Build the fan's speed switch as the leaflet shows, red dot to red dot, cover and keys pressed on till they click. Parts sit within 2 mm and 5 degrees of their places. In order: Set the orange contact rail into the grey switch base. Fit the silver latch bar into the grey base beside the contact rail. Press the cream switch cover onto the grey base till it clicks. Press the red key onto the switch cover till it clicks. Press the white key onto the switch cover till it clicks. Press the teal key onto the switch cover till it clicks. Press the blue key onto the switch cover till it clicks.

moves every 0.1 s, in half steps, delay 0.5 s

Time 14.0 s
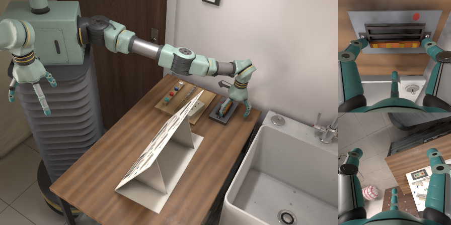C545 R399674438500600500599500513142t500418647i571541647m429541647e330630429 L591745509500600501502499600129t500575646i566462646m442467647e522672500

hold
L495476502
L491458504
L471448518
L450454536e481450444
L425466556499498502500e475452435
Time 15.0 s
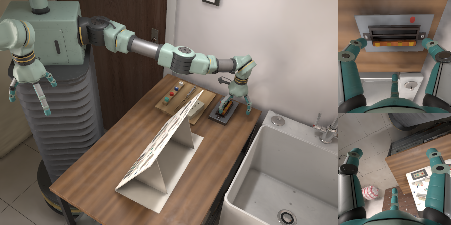C545 R399674438500600500599500513142t500418647i571541647m429541647e330630429 L589739510501600501502499600128t500572646i563464646m438464647e521669497

L402498576
L404500572499498502500
L412502567
L427510556
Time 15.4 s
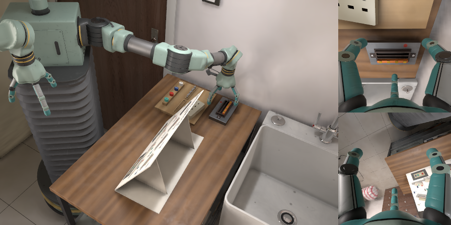C545 R399674438500600500599500513142t500418647i571541647m429541647e331631429 L575736521501600500501500600128t500572646i563464646m438464647e517661486

L447518541
L470518525
hold
L495500504
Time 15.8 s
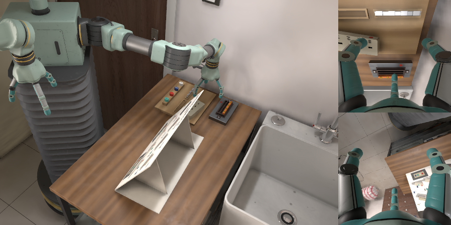C545 R399674438500600500599500513142t500418647i571541647m429541647e331630429 L556736535500600499500500600128t500572646i563464646m438464647e515655483

hold
hold
hold
hold
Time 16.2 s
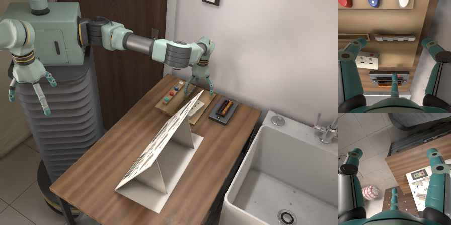C545 R399674438500600500599500513142t500418647i571541647m429541647e331630429 L550739540500600500500500600128t500572646i563464646m438464647e516655485

L500498500
L502498501
hold
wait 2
L496508503
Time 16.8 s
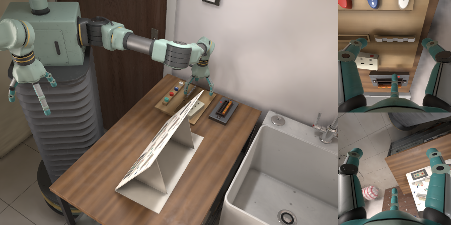C545 R399674438500600500599500513142t500418647i571541647m429541647e331630429 L549739540500600500500500600128t500572646i563464646m438464647e516655485

L496520503
L498530503
L499532502501502498500
L499530502
L496528503
